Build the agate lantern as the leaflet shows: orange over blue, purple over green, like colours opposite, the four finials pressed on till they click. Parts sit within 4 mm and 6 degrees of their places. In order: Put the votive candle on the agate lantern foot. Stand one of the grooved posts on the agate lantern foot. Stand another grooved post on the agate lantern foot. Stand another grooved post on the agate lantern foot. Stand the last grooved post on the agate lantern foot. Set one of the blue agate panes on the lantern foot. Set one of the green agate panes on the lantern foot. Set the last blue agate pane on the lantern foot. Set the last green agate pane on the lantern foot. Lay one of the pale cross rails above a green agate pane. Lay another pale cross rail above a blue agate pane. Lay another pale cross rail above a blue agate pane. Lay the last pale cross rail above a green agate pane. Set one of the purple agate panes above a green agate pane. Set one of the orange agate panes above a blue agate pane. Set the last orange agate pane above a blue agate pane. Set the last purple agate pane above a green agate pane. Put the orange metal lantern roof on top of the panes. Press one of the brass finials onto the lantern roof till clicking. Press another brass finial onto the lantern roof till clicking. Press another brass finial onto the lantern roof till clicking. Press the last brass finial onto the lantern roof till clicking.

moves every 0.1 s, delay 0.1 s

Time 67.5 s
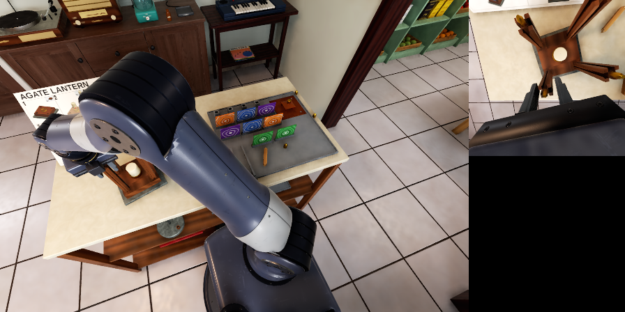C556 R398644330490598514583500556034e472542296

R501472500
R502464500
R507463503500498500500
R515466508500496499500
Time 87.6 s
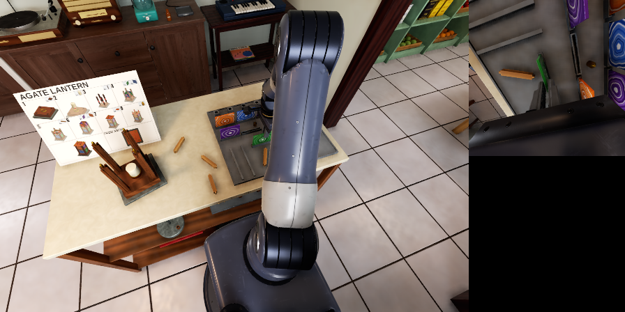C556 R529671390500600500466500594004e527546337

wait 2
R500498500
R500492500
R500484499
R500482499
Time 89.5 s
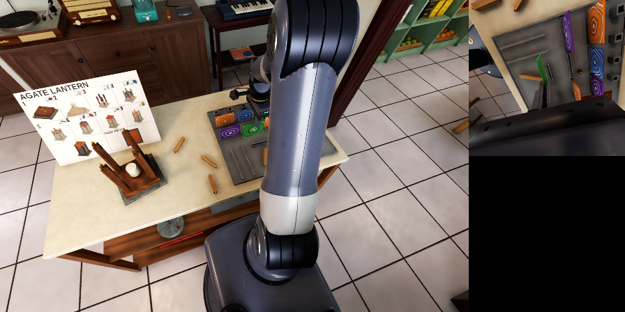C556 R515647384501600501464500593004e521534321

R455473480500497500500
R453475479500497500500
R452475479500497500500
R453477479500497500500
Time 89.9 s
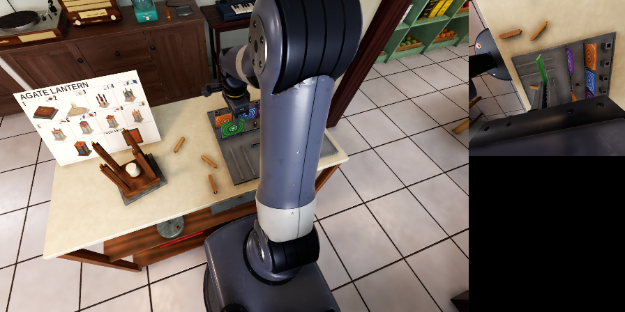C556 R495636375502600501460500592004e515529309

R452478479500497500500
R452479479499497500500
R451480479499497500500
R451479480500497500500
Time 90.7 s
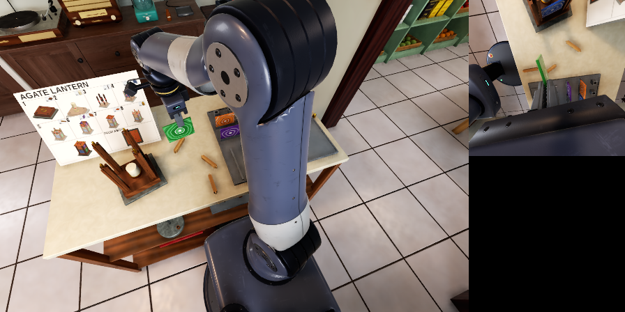C556 R453618357503600502452500588004e505527298

R451483479500497500500
R450484479500497500500
R450485478500497500500
R451489478500497500500
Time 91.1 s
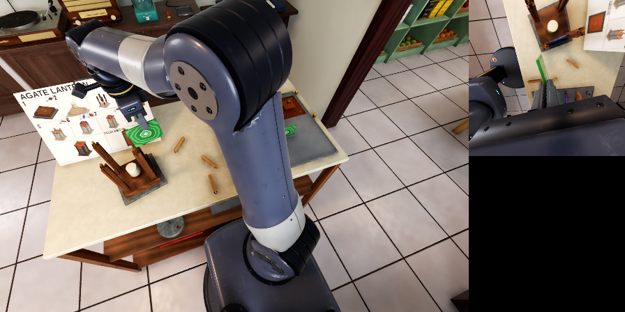C556 R432610348504600502448500585004e496529297

R452494479500497500500
R460504483500497501500
R470512487500498501500
R484514493
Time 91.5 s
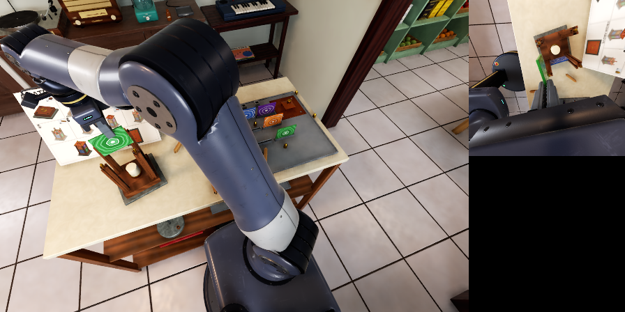C556 R413610339504600503444500583004e484534298

R495512497
R501507499
hold
hold
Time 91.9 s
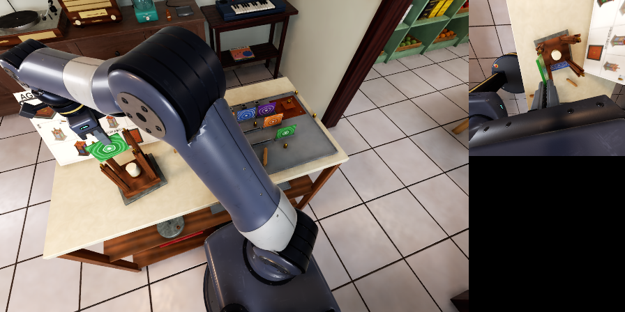C556 R410615338504600503444500583004e481536298

hold
hold
hold
R502499500
hold
hold
R502499500
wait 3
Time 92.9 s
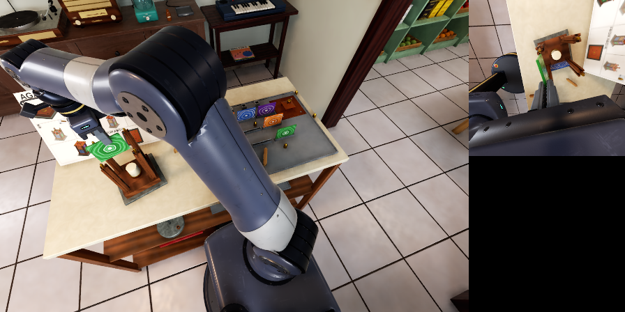C556 R410615338504600503444500583004e481536298

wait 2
R502501500
R502505500
R502509500
R502512499
R502510499
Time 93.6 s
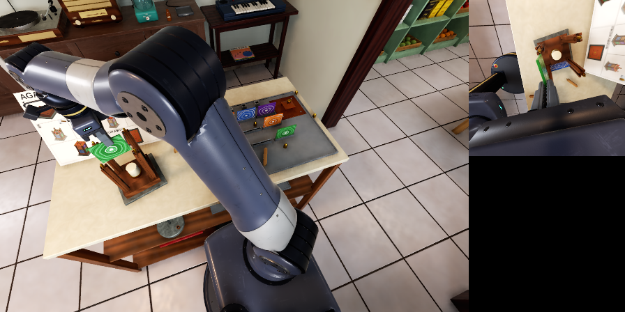C556 R410617338504600503444500583004e481537298

R501505500
R500502500
R500501499
R501501498
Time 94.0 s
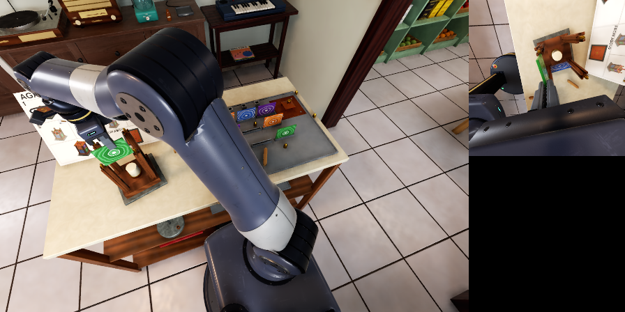C556 R410620338504600503444500583004e480537299

R501503499
R502507501499500501500
R503513502498500502500
R503521501498500502500
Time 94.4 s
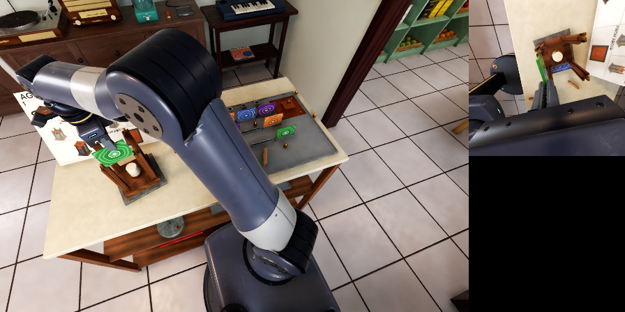C556 R410622338503600502444500583004e480537299

R502528500
R501533500499500501500
R502535500
R502536500
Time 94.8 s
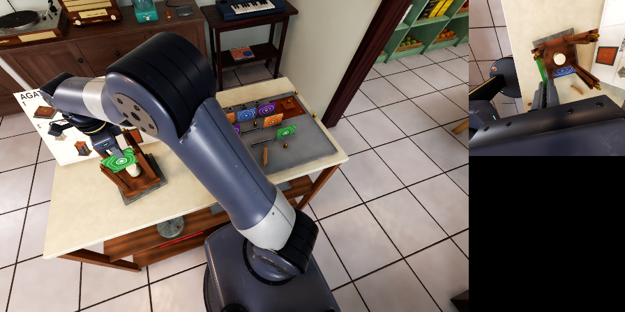C556 R410634338501600500444501583004e477540301

R501536500
R501536499
R501536499
R501531499
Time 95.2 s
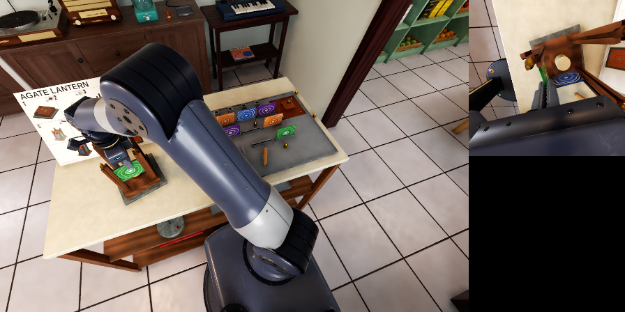C556 R411650338501600500444501583004e472545305

R501524500
R501516500
R502510500
R501504500
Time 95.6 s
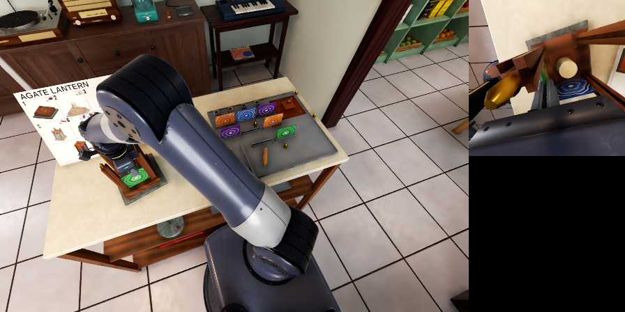C556 R411662338501600500444501583004e468549307

R501500499
hold
hold
R501499500500500500515
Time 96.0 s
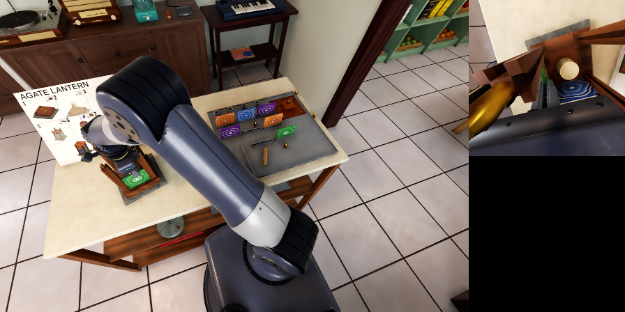C556 R411663338501600500444501583004e467550307

hold
hold
hold
R501498500
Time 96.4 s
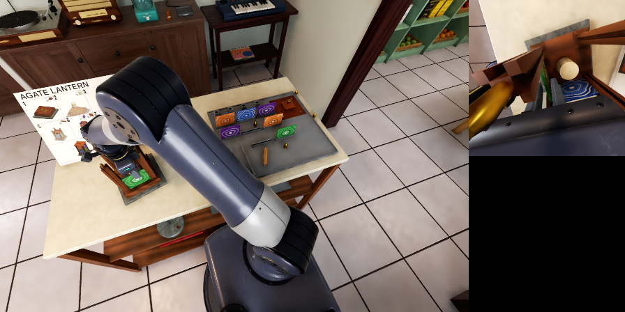C556 R411663338501600500444501583019e467550307

R501490500
R501480499
R501470499
R502463499
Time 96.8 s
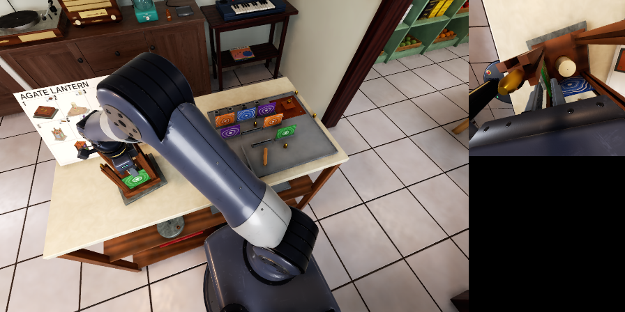C556 R411658338501600500444501583019e469548306

R502456501
R503451502500500500503
R505448503
R508446506
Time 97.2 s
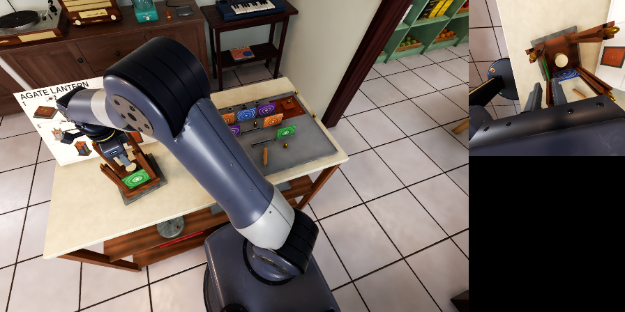C556 R411638339501600500444501583022e475541303

R514449510500501500500
R519451515
R526458521500502500500
R533467526500503500500
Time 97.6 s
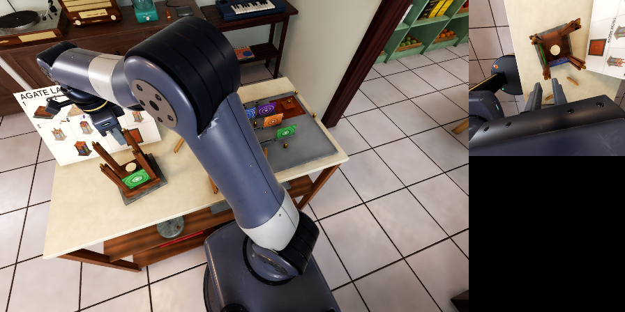C556 R417617344501600500445500583022e485535300

R538481530500503500500
R542492534500503499500
R543503535500503499500
R542510535500503500500
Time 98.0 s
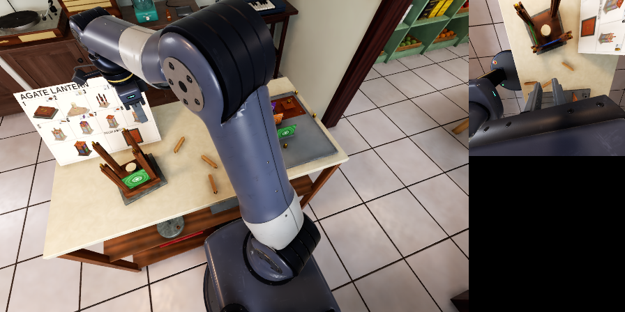C556 R434610358501600499449501586022e493532302

R541517533501503500500
R539520532501502500500
R539523532501502500500
R539524532500503500500
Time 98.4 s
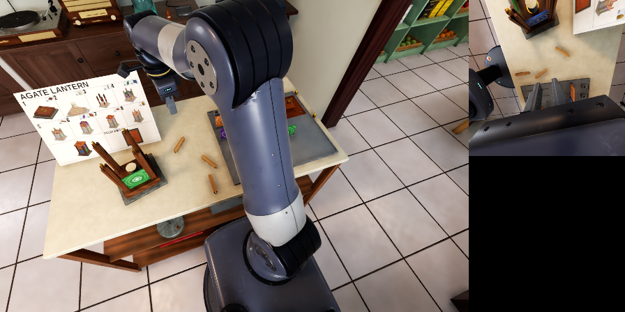C556 R450617373500600500452500588022e498532308

R539524531500503500500
R538524531501503500500
R538525531501503499500
R538525531501503499500
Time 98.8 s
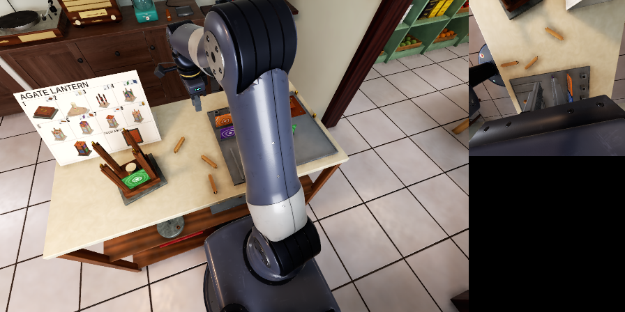C556 R467628386500600500456500590022e502535316

R538525531501502500500
R539524531500502500500
R539525531500503500500
R538525531501503500500
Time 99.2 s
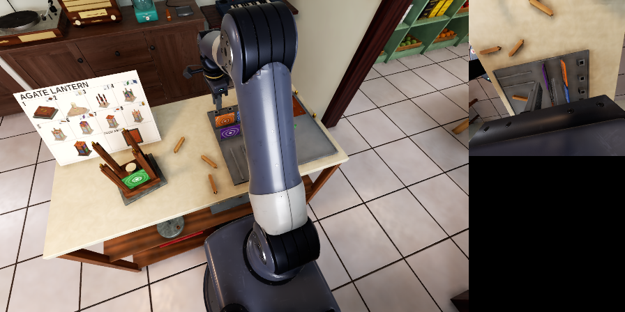C556 R483639400500600499459501591022e506541327

R537525530501503500500
R538525531501503500500
R537526530501503500500
R536525529
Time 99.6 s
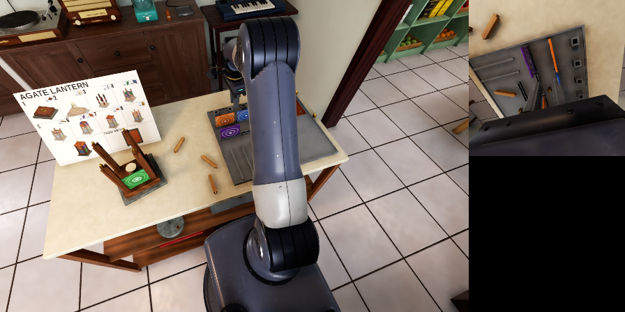C556 R499651414500600500464500593022e511550339

R531523525500502500500
R525520520500502500500
R517515513
R509509506
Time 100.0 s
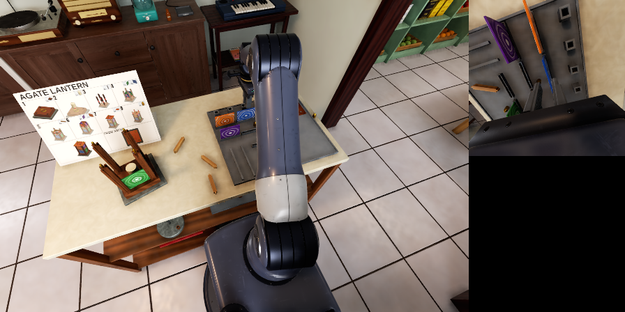C556 R511661424500600499466501594022e517561349

R504504502
hold
hold
hold
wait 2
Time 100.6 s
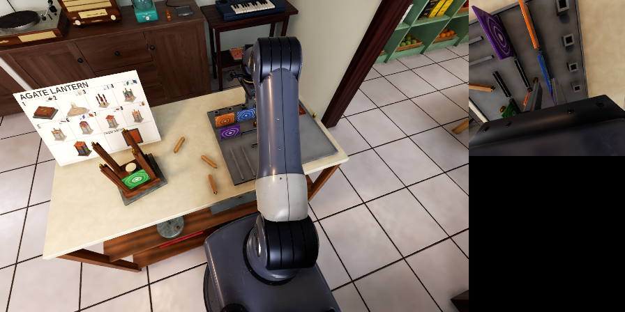C556 R513663425500600500466500594022e518563351

R499499499
hold
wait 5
R500509498
R500517498
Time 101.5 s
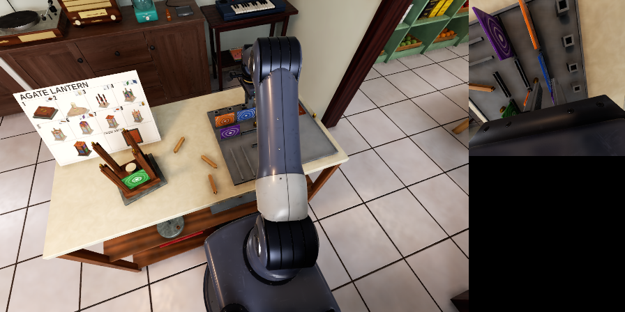C556 R512663425500600500466500594022e518563351

R500519498
R500515499
R500510499
R500505499
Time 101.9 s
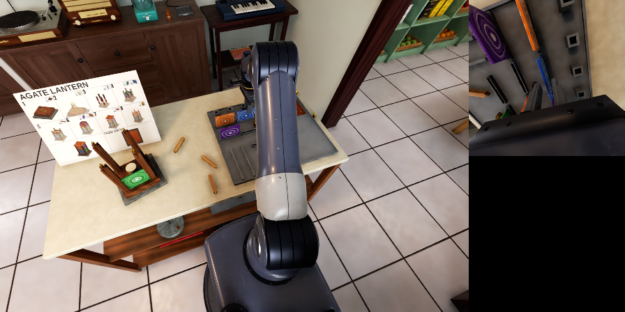C556 R512670425500600500466500594022e518567353

hold
hold
R501499499500500500478
hold
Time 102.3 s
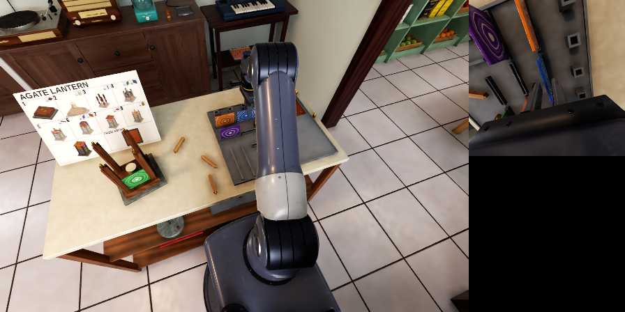C556 R512671425500600500466500594022e518567354

hold
hold
hold
hold
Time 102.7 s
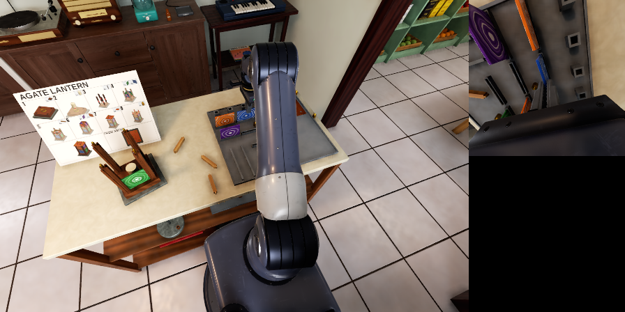C556 R512671425500600500466500594004e518567354

R500498499
R500491499
R500484499
R500482499
R500485499
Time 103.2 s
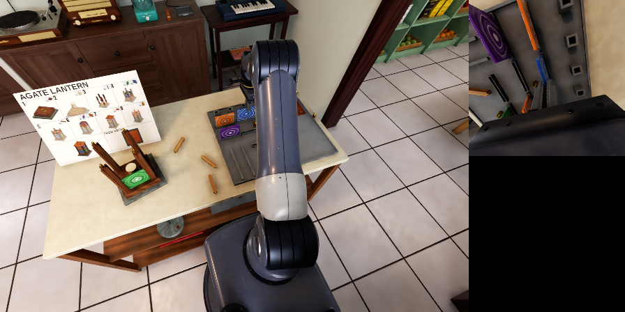C556 R512667425500600500466500594004e518566353

R500491499
hold
R501499500
hold
R501497499
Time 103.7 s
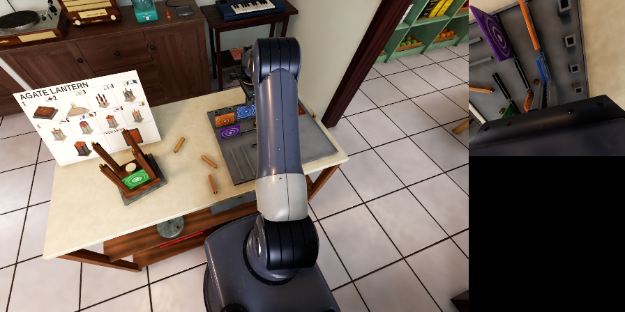C556 R512664425500600500466500594004e518564351

R500490499
R499479498
R497464497
R496452496500501500500
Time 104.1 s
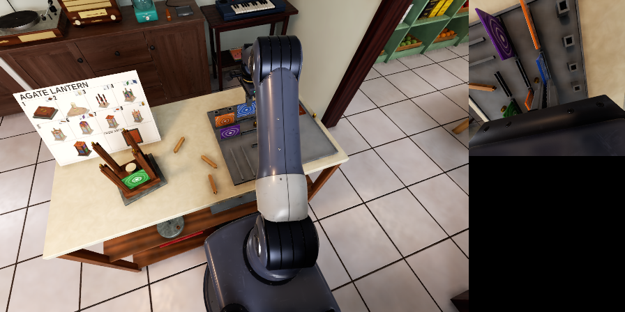C556 R512660425500600500466500594004e518562350

R492446494500503500500
R488445491500504500500
R483447487500505500500
R479451483500507500500
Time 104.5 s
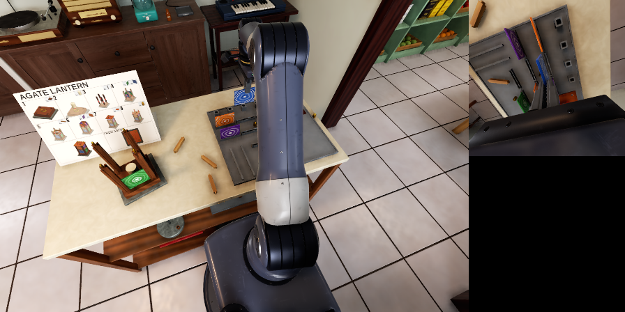C556 R508638422500600500470500595004e517552343

R473454480500508500500
R469459477499509500500
R464464474499511500500
R462470472500512500500
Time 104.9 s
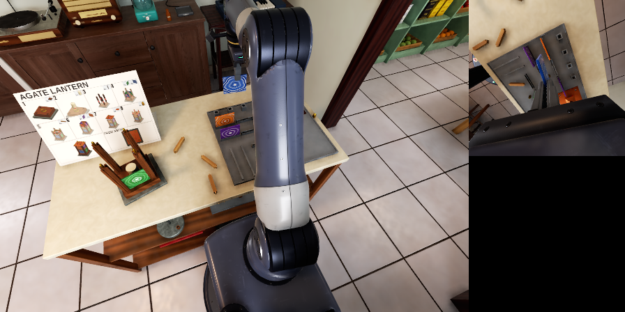C556 R497619414501600500481500598004e513543333

R459476470500513500500
R457481468500514500500
R456486467500514500500
R456490467500514500500
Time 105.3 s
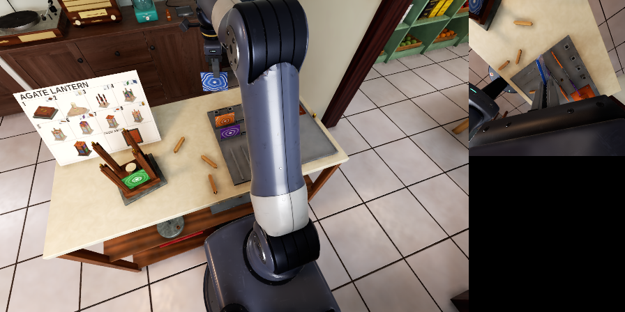C556 R479608402501600500501500600004e507537323

R455493467499514500500
R454496467499515500500
R455498467500514500500
R455499466500514500500
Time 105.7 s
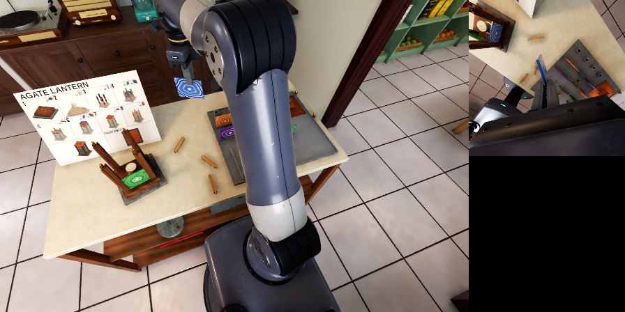C556 R460605388502600499522500598004e501535315

R455500466499515500500
R455500467499515500500
R455500468500514500500
R455500467500514500500
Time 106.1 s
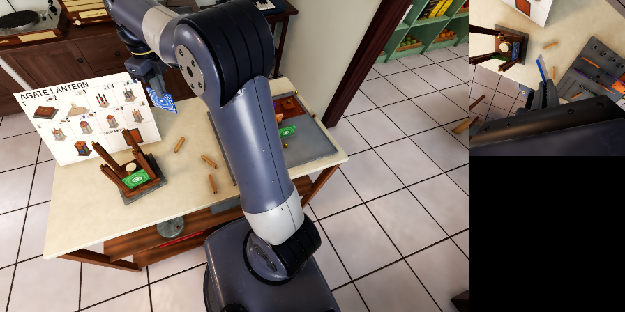C556 R440605373503600499543500590004e493535311

R455501467499515501500
R455502467499515501500
R456503467499514500500
R455504466499514500500
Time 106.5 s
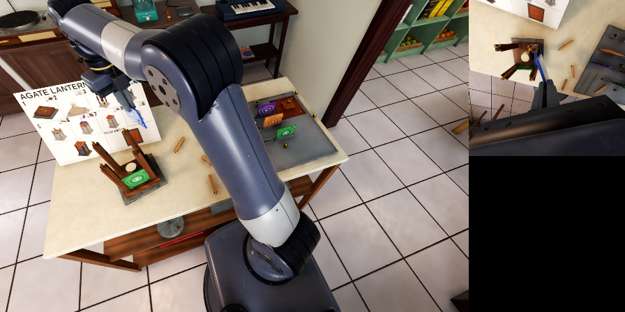C556 R420606359503600498561500579004e484538308

R455505467500514500500
R457506469500514501500
R463509473499512501500
R472511478499510500500
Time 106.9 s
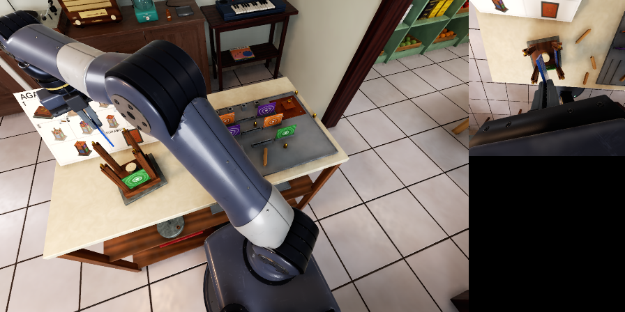C556 R400609345503600497577499564004e472544305

R483512487500506500500
R494511494
R500506499
hold
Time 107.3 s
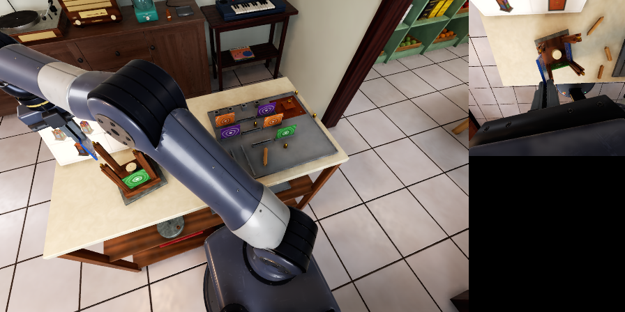C556 R392614339503600496582499557004e466549304

hold
hold
R502499500
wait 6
R502499500
hold
hold
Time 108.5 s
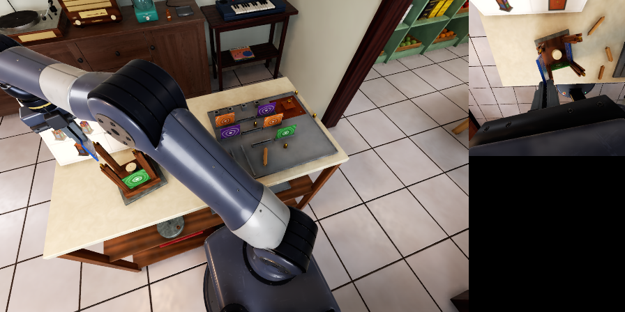C556 R392615339503600496582500557004e466549304

hold
R502502500500501500500
R502505500
R502509500
R502511500
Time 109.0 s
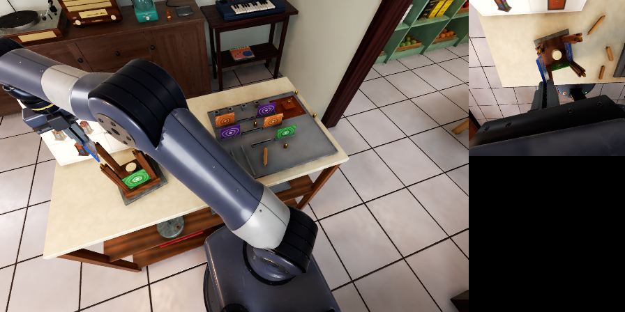C556 R392616339503600496583500556004e466549304

R502509500
R501506500
R501503500
R500502500
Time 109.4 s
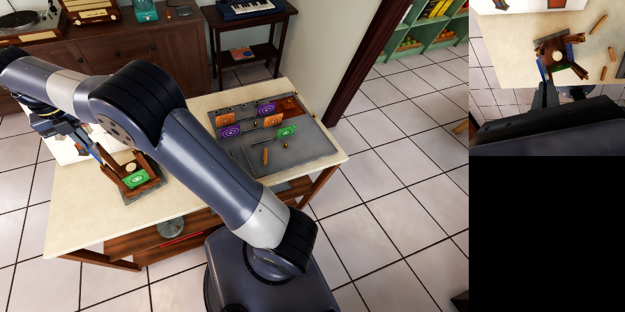C556 R392621339503600496583500556004e466549304

R501501500
R501502500
R502506499502500502500
R503513498503500503500
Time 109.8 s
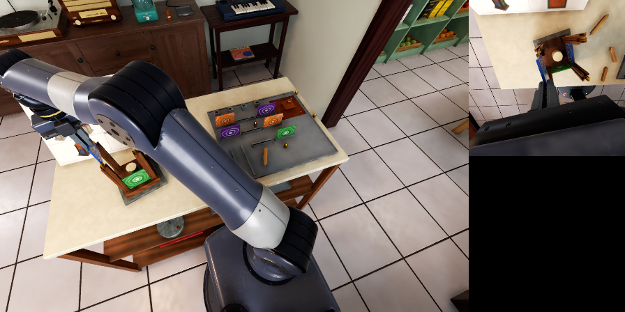C556 R392622339503600497583500556004e466550304

R503520497503500502500
R502528498502500501500
R501533499
R501536499
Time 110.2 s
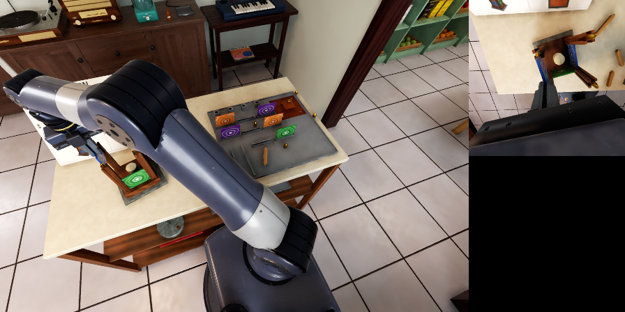C556 R393632339500600500583500556004e466549303

R501536499
R501536500
R501536500
R501536500
